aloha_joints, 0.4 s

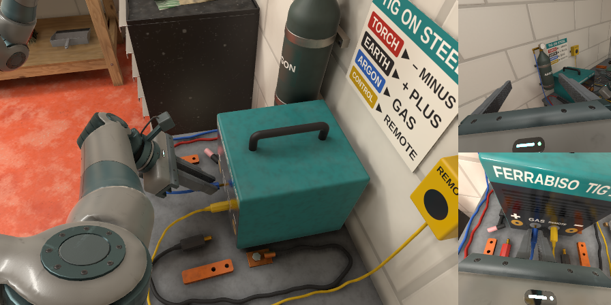R joints 77 11 -115 109 -154 81 112, 612 24 66, 67 4 -74, 6 -100 0, 16. L joints -2 33 43 137 -101 67 -19, 512 410 404, 91 -41 -10, -42 -90 -11, 128. Torso joints 835. Camera 590 -384 670, 10 63 -77, 99 -14 1
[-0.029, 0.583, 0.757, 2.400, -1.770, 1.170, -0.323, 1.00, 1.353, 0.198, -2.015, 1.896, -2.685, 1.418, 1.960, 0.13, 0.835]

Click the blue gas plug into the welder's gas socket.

[-0.026, 0.584, 0.751, 2.395, -1.773, 1.169, -0.324, 1.00, 1.358, 0.198, -2.016, 1.830, -2.693, 1.362, 1.929, 0.00, 0.835]
